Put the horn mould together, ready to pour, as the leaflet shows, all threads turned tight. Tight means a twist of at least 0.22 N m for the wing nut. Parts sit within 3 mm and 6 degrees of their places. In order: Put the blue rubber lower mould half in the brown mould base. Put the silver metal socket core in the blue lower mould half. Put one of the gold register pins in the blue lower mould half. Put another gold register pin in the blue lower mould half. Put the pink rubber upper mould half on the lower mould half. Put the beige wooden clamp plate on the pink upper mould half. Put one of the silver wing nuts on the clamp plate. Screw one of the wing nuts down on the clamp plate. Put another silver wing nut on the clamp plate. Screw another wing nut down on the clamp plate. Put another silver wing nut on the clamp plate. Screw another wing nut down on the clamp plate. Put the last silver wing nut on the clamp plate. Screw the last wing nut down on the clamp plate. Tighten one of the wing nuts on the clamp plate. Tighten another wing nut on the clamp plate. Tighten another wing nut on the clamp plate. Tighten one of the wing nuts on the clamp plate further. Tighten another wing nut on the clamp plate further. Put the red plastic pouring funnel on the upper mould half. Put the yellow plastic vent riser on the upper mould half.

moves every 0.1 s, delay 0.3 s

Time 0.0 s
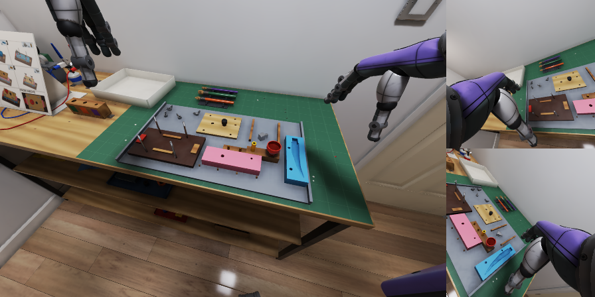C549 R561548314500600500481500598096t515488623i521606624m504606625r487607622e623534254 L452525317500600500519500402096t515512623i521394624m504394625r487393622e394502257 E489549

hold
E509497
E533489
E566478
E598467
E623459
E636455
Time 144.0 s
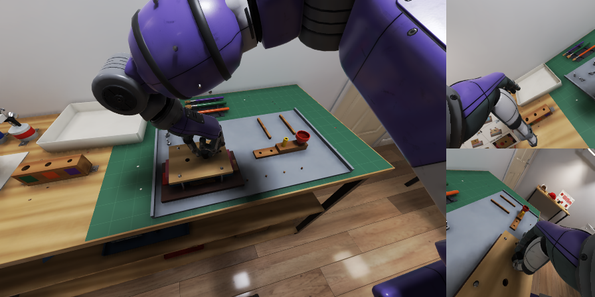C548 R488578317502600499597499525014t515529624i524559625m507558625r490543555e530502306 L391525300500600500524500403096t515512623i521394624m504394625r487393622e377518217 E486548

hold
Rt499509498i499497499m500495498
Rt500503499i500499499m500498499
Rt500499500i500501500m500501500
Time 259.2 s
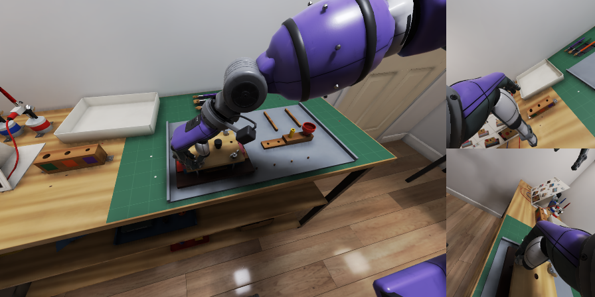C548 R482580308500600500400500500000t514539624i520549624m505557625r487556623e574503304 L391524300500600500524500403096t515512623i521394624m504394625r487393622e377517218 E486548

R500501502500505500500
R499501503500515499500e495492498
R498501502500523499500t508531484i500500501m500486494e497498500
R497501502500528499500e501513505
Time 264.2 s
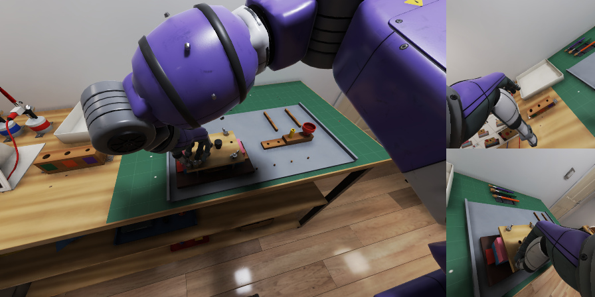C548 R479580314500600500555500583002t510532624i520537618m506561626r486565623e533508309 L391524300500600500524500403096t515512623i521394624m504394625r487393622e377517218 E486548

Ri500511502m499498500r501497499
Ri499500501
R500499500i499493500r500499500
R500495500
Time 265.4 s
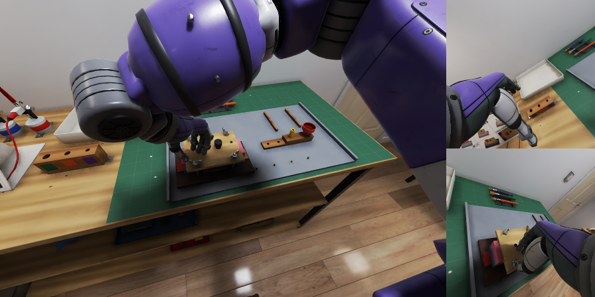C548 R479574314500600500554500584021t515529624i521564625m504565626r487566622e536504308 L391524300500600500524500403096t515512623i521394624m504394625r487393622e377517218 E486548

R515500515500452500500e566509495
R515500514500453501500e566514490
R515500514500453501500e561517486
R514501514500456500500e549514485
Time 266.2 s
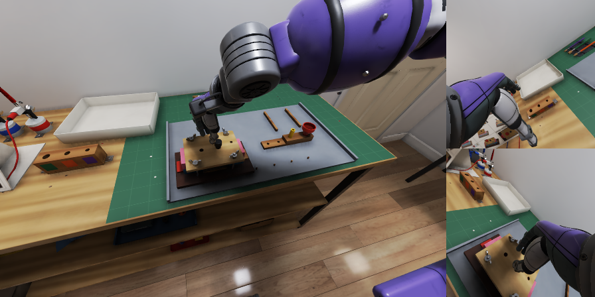C548 R490570324501600500442500581021t515529624i521564625m504565626r487566622e581507303 L391524300500600500524500403096t515512623i521394624m504394625r487393622e377518218 E486548

R511501512501463500500e503534506
R512501512500461500500e497537509 Le500501502
R513501512500458499500
R513500513501455500500
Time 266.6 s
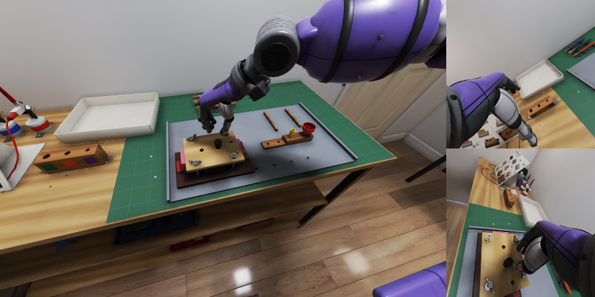C548 R495569329500600500407500538021t515529624i521564625m504565626r487566622e589513300 L391523300500600500524500403096t515512623i521394624m504394625r487393622e377517218 E486548

R511505512500460500500
R508513508500472500500
R504515504500484500500
R502508501
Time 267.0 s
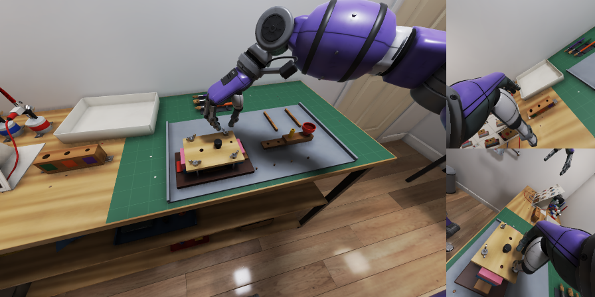C548 R500570334500600500402500479021t515529624i521564625m504565626r487566622e584525305 L391523300500600500524500403096t515512623i521394624m504394625r487393622e377518218 E486548

R501502500501498499500
hold
hold
R499506501
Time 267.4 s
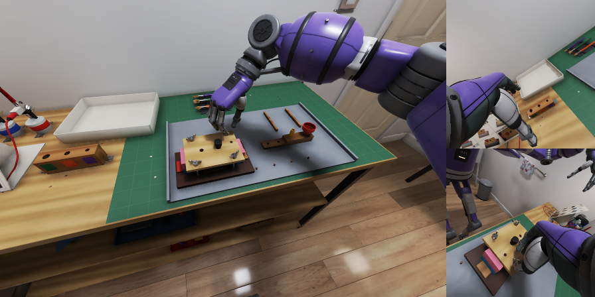C548 R503574337499600499416499445021t515529624i521564625m504565626r487566622e578529308 L391524300500600500524500403096t515512623i521394624m504394625r487393622e377518218 E486548

R499512501500499500500
R500514500
R500512500e500502500
R500508500
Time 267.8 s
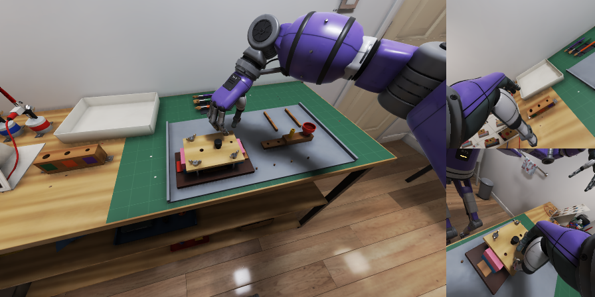C548 R503575338500600500417500445021t515529624i521564625m504565626r487566622e578529308 L391524300500600500524500403096t515512623i521394624m504394625r487393622e377518218 E486548

hold
hold
hold
R500500500500501500500t500504500i500496500m500495500r500495500
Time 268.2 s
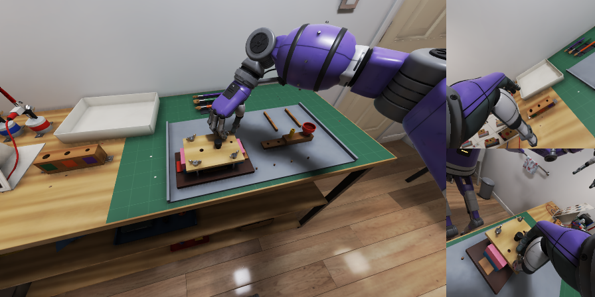C548 R503580338500600500417500444021t515529624i521564625m504565626r487566622e577530308 L391524300500600500524500403096t515512623i521394624m504394625r487393622e377518218 E486548

R500500500500502500500
Rt500504500m500494500r500495500
R500500500500502500500t500504500i500496500r500495500
R500500500500503500500t500504500i500496500m500500499r500495500
R500500500500503500500t500504500i500496500m500500499r500495500
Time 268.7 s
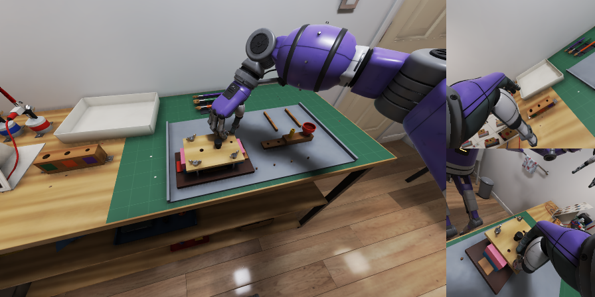C548 R503580338500600500417500445015t515531624i521562625m504562626r487562622e578530308 L391524300500600500524500403096t515512623i521394624m504394625r487393622e377518218 E486548

R500500500500504500500t500504500i500496500r500495500
R500500500500508500500t500504500i500496500r500495500
R498501500500526500500t500504500i500496500r501500500
R496501499500542500500t500505500i500495500r501500499e529491485
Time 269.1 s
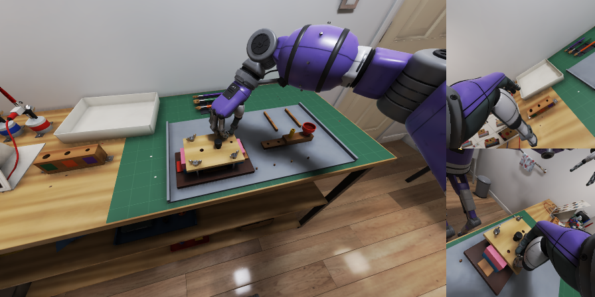C548 R503580338500600500415500448008t515536624i521557625m504561625r487557622e579530307 L391524300500600500524500403096t515512623i521394624m504394625r487393622e377518218 E486548

R497500498500532501500t500504498i500498499m500498499r501497499
R499499499500513501500t501509496i500497498m500497499r500496498
Rt503515494i499495497m500495498
Rt503514495i499494497r500496498
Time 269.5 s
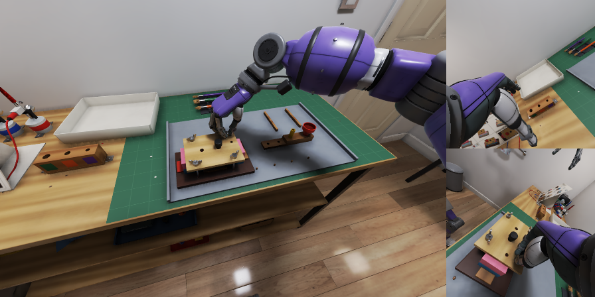C548 R502580337501600500402501482004t515538625i521554626m504561625r487557622e586529304 L391524300500600500524500403096t515512623i521394624m504394625r487393622e377518218 E486548

Ri499493497
Rt502512496i500492497r501498499
hold
hold
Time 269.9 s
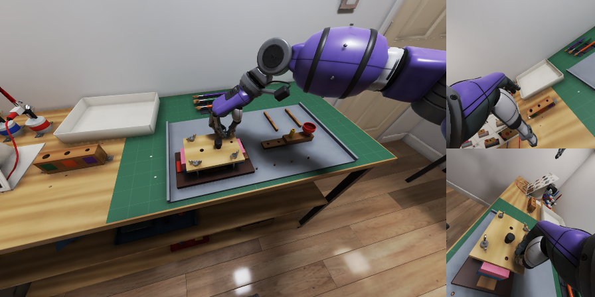C548 R502580337500600500400500493001t515541624i521554625m504560625r487555622e588528303 L391524300500600500524500403096t515512623i521394624m504394625r487393622e377518218 E486548

R501499500
Rt502508497i499495498m500498499r500499500
Rt502509496i499494497m500497499
Rt502510496i499493497
R500499500500508500500t501508497i499493498m500497499r500498499
R498499501500524500500t502509497
R496499501500537500500t502511496i499492497m500496499
R496499501500541500500t502512496e506483495
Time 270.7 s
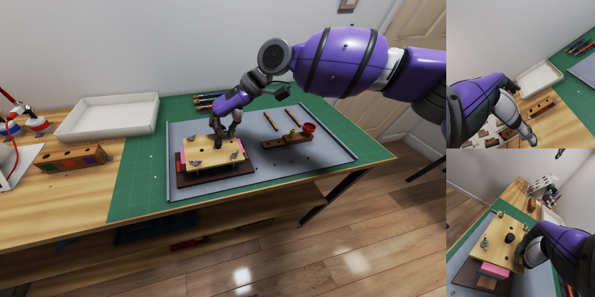C548 R502580337500600500400500494002t515541624i521554625m504560625r488555622e588528303 L391524300500600500524500403096t515512623i521394624m504394625r487393622e377518218 E486548

R497499502500534500500e501486498
R498498501500518501500
R499499501500506501500t502515495i500497499
Rt503516494m501498499r501494498
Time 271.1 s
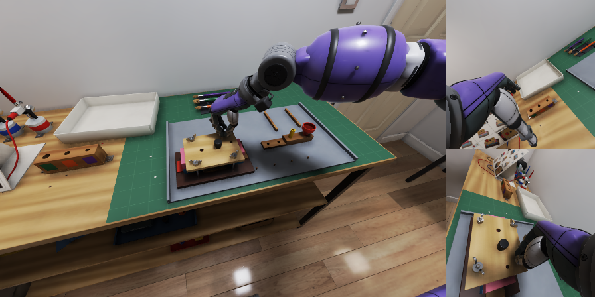C548 R500580338500600500410500544002t515539624i520552624m504560625r487557622e591523301 L391524300500600500524500403096t515512623i521394624m504394625r487393622e377518218 E486548

hold
R500500500500498500500t504523491i500495498m500497499r501493497
R500500500500493500500t505532484i499489495m500493497r501491496
R500500500500498499500t505534483i499488494
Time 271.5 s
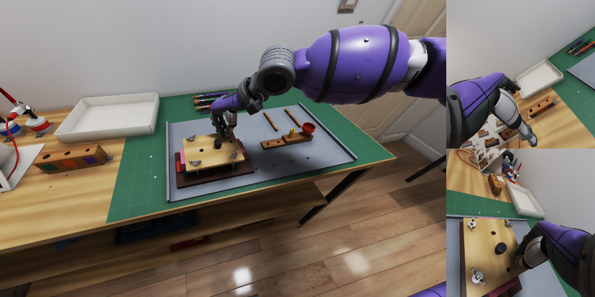C548 R500580338499600500415499553002t515538625i520551624m504559625r487559623e591522300 L391524300500600500524500403096t515512623i521394624m504394625r487393622e377518218 E486548

R498500501499517499500i499487494m500492497r501492497e497503502
R497500502499529500500
R498500502500521501500t507534482
R499500502500508500500i502490495m501493497r501489496
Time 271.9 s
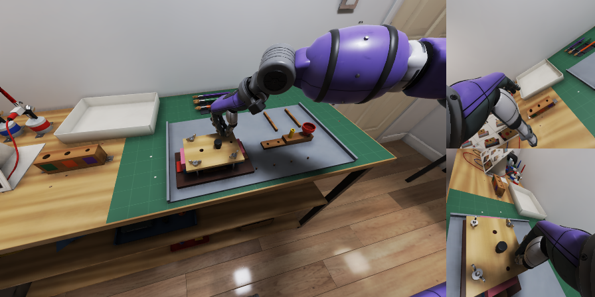C548 R500580338500600501413500549000t515539624i520551624m504558624r487558622e591522300 L391524300500600500524500403096t515512623i521394624m504394625r487393622e377518218 E486548

Ri502491496
hold
R499500501500503500500t508536482i499493497
R498500502500514500500
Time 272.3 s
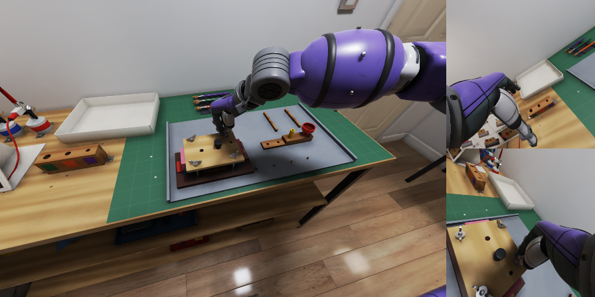C548 R499580338500600500429500571001t513537625i520548623m504558624r487560623e589524302 L391524300500600500524500403096t515512623i521394624m504394625r487393622e377518218 E486548

R497500502500522500500
R497500502500516500500
hold
Rt510536482
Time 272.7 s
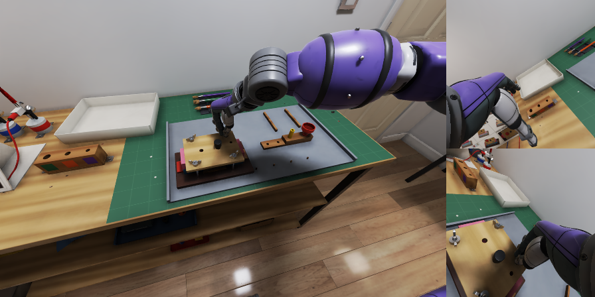C548 R499580339500600500436500577001t513538625i521548623m505559625r486558623e588524302 L391524300500600500524500403096t515512623i521394624m504394625r487393622e377518218 E486548

hold
R497501502499504500500
R497501503499518500500
R496501504499531500500e477497512
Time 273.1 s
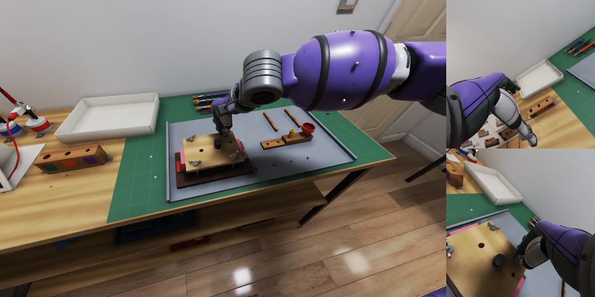C548 R499580339500600501447499585001t513538624i521548623m505559625r486558623e586524303 L391524300500600500524500403096t515512623i521394624m504394625r487393622e377518218 E486548

R496501504500536500500e469496514
R497500504500533500500t508535481i498490495e471496512
R497500504500520500500e479500508
R497501503500507500500e492500503 Le500499499
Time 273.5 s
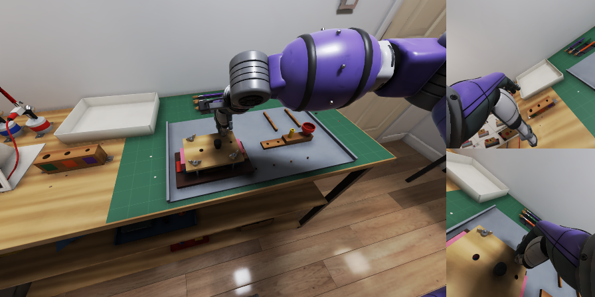C548 R499580340500600500476500597000t516539624i521550624m505558624r487555621e581523306 L391523300500600500524500403096t515512623i521394624m504394625r487393622e377518218 E486548

hold
hold
R498501503499515500500
R499501504499531500500
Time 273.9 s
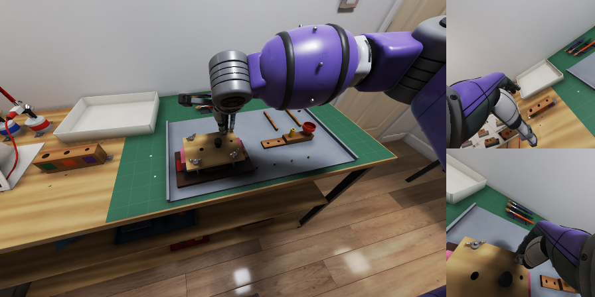C548 R499580340500600501501499600001t514539624i519550624m505559625r486556622e574522309 L391523300500600500524500403096t515512623i521394624m504394625r487393622e377518218 E486548

R500501505499537500500
R501501506500536500500i501491496m499490497r501496499e468501507
R501501505500523500500m499489496
hold
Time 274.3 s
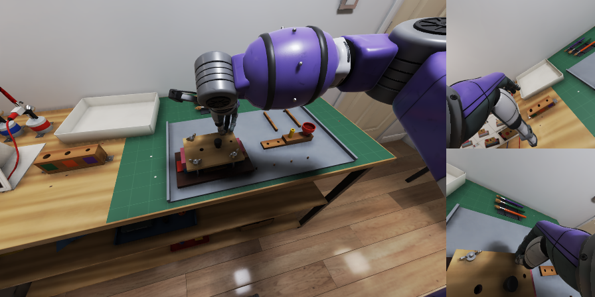C548 R499580341500600500522500597001t513539624i519549624m505560625r487554621e568523311 L391524300500600500524500403096t515512623i521394624m504394625r487393622e377518218 E486548

R502501503499502500500
Rt513535481r500499500
R502501503499504500500
R503502504499520500500e482487501
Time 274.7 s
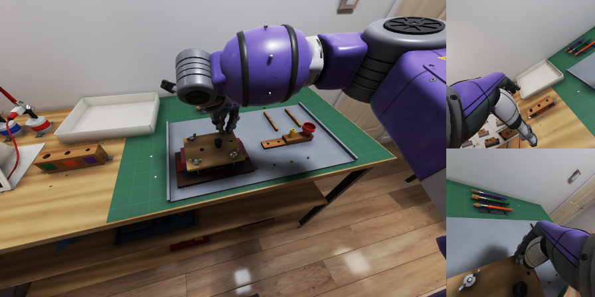C548 R499580342500600501553499585000t511539624i520548623m503560625r488549620e560523313 L391523300500600500524500403096t515512623i521394624m504394625r487393622e377518218 E486548

R504502505499538500500e467471499 Le500501502
R505502505499547500500e461466496
R506502505499545500500e464472494
R505501504500528500500e479486496
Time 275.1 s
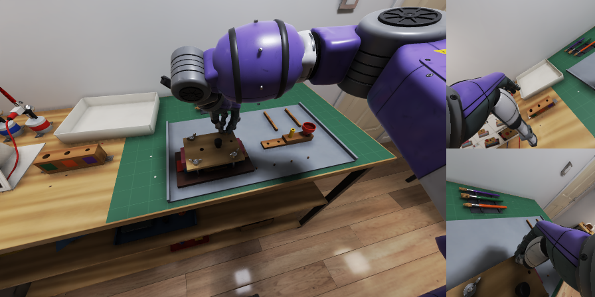C548 R499579342500600500569500572000t513540624i521550624m503560625r488547619e557521313 L391523300500600500524500403096t515512623i521394624m504394625r487393622e377518218 E486548

R503501503500511500500e491494498
R503501502
hold
R503501502500503500500
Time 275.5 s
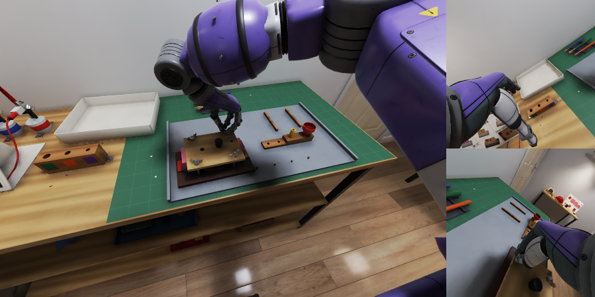C548 R500580343500600500595500530000t514540624i521550624m503560625r488547619e543510311 L391524300500600500524500403096t515512623i521394624m504394625r487393622e377518218 E486548

R505502502500514500500e493501500
R506502502500526500500e488501499
R507501502499532500500e488505500
R508501502499531501500
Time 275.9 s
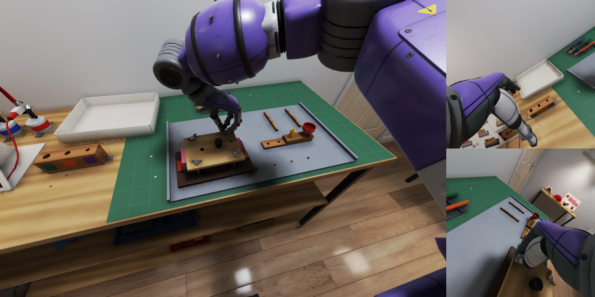C548 R500579343500600501597500525000t514540624i521550624m503560625r488548619e542509311 L391524300500600500524500403096t515512623i521394624m504394625r487393622e377518218 E486548

R506502500499520501500t514535481i499493497m501488495
hold
hold
hold
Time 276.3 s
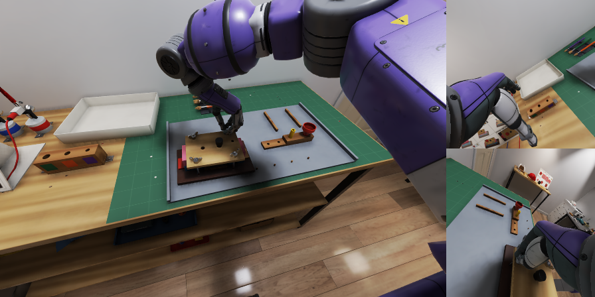C548 R502579344500600500599500484000t510539624i520547623m504562625r488548620e537511311 L391524300500600500524500403096t515512623i521394624m504394625r487393622e377518218 E486548

Rt513527487i500495498m500489496
Rt505510497i500498499m500496499
Rt500499500i500501500m500501500
Rt500499500i500502500m500502500r500502500
Rt500500499i500503500m500503500r500503500
Rt501500499i500503500m500503500r500504500
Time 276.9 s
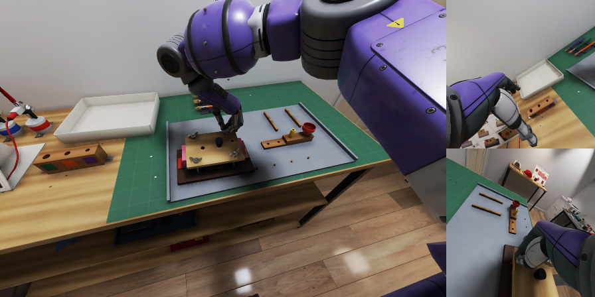C548 R502579344500600500598500482001t511539624i520548623m505562625r488548620e537512311 L391524300500600500524500403096t515512623i521394624m504394625r487393622e377518218 E486548

Rt502495500i500508501m500506500r500508501
Rt504492500i500512501m500506500r500510501
Rt505491500i501511501m500503500r500511501
R500500500t503496500i501507501m499499500r500508501
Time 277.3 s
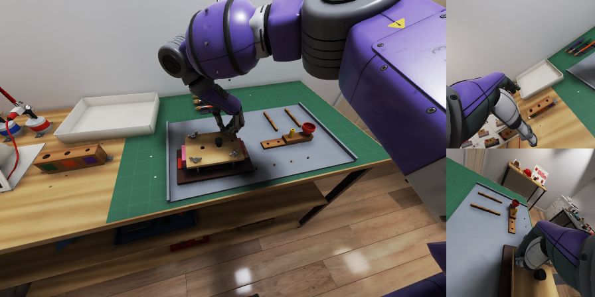C548 R502580344500600500598500481006t510536624i520550623m505564625r488550620e537512311 L391524300500600500524500403096t515512623i521394624m504394625r487393622e377518218 E486548

Rt501500500i501504501m499496500
Rt500502501m500496501
R500499500m500497500
R500495500r500501500
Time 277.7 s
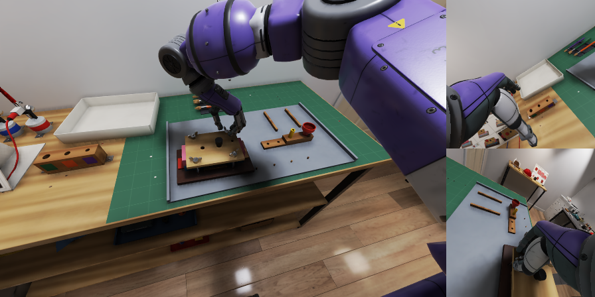C548 R502580344500600500598500481024t515527624i520563624m504569625r488563621e537512311 L391524300500600500524500403096t515512623i521394624m504394625r487393622e377518218 E486548

R500491500
R500488500
R500487500500499500500
R500487500500492500500
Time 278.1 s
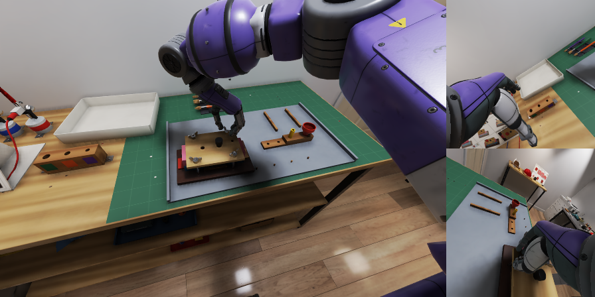C548 R502579344500600500598500481021t515529625i521564625m504565625r488565621e537512311 L391524300500600500524500403096t515512623i521394624m504394625r487393622e377518218 E486548

R500489499500483500500
R500493498501471500500e510482496
R500498498500462500500e515479494
R500500497500457500500
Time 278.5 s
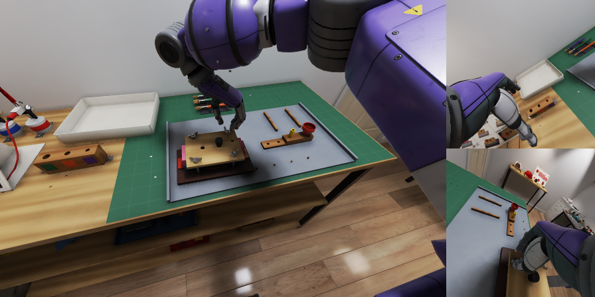C548 R502574344500600500599500486021t515529625i521565625m504565625r488565621e538508310 L391524300500600500524500403096t515512623i521394624m504394625r487393622e377518218 E486548

R500501497500456500500
R500501497500456500500e529489495
R500500498500456500500
R499500497500456500500
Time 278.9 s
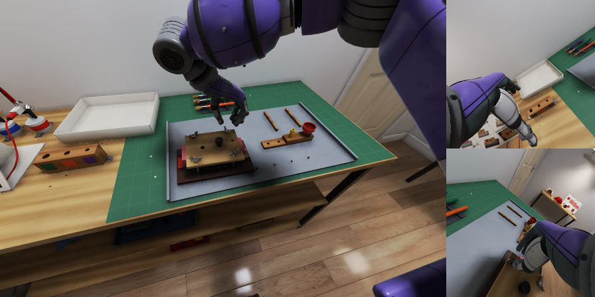C548 R502572343500600500592500538021t515529625i521565625m504565625r488565621e545500308 L391523300500600500524500403096t515512623i521394624m504394625r487393622e377518218 E486548

R499501497500456500500
R500500498500456500500
R500500498500456500500e547514492
R500501498500457501500
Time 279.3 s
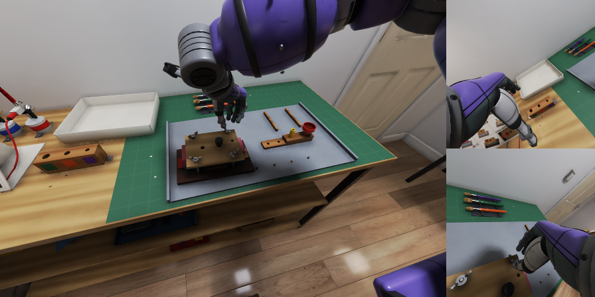C548 R502572342500600500549500587021t515529625i521565625m504565625r488565621e559498306 L391523300500600500524500403096t515512623i521394624m504394625r487393622e377518218 E486548

R501501498500456500500
R501501497499457500500
R500501497499456500500
R500501498499458500500
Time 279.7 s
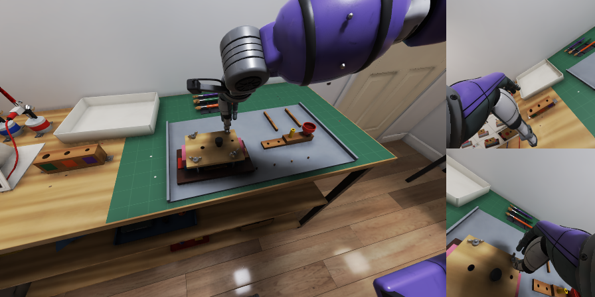C548 R502572341500600500484500599021t515529625i521565625m504565625r488565621e578503303 L391523300500600500524500403096t515512623i521394624m504394625r487393622e377518218 E486548

R500501500500460501500
R500502500500466501500
R500503499500472501500
R500503499500482500500e500507502
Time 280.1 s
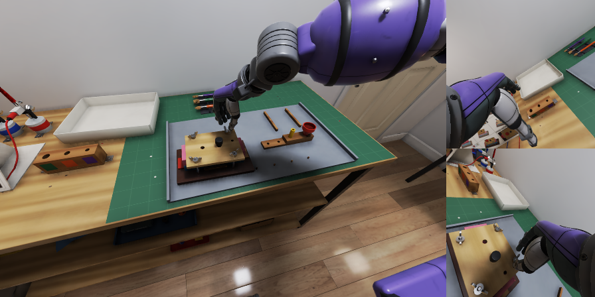C548 R502573339501600500428501569021t515529625i521565625m504565625r488565621e589508299 L391523300500600500524500403096t515512623i521394624m504394625r487393622e377518218 E486548

R500502500500492500500
hold
hold
hold
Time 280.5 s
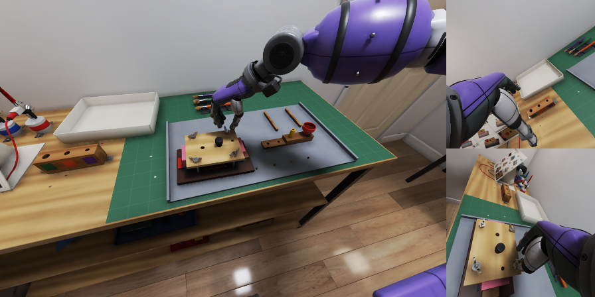C548 R502573339499600500406500534021t515529625i521565625m504565625r488565621e590513299 L391523300500600500524500403096t515512623i521394624m504394625r487393622e377518218 E486548

hold
hold
R501501500
R501502500
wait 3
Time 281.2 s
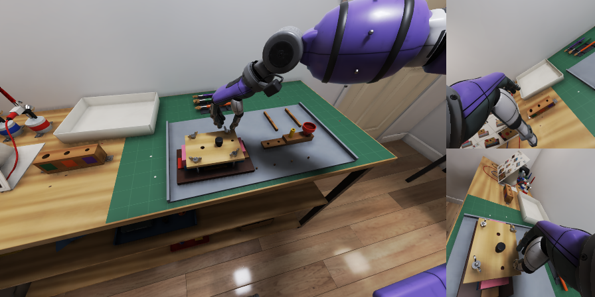C548 R502574339500600500405500533021t515529625i521565625m504565625r488565621e590513299 L391523300500600500524500403096t515512623i521394624m504394625r487393622e377518218 E486548

R501502500500488500500
R502506499500477500500
R501513500500481500500
R500516500500491500500
